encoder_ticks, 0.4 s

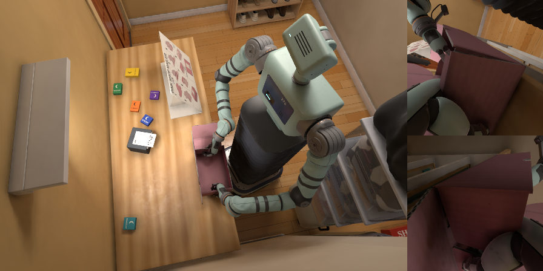R joints 19 27 -63 108 3 -67 15, 376 -45 27, 63 -31 -71, 37 93 -7, 0, tips 10 30 104, 17 39 104, 2 41 104. L joints 14 29 -19 89 94 -76 -80, 427 171 25, 46 -15 -88, 24 97 -4, 5, tips 11 -28 104, 17 -45 103, 4 -47 103. Torso joints 390. Base. Camera 539 344 1300, -14 -35 -93, -90 43 -2
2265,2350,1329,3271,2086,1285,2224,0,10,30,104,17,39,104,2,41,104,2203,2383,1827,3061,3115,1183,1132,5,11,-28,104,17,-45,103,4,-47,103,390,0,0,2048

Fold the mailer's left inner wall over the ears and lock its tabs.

2261,2348,1320,3252,2050,1305,2230,0,17,61,88,15,20,93,4,33,99,2192,2367,1818,3068,3034,1220,1133,0,14,-42,99,17,-41,101,4,-47,102,389,0,0,2048
